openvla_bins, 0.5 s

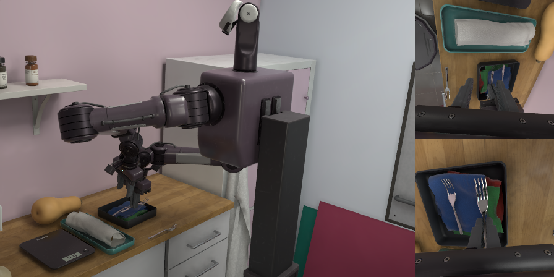R -290 259 1789, -17 92 35, 78 35 -52, 5. L -294 181 1613, -21 78 59, -72 -53 45, 40. Base. Camera 1708, 6 -96 -27

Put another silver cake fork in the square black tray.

110 122 144 128 126 127 11 128 128 128 128 128 128 92 128 128 128
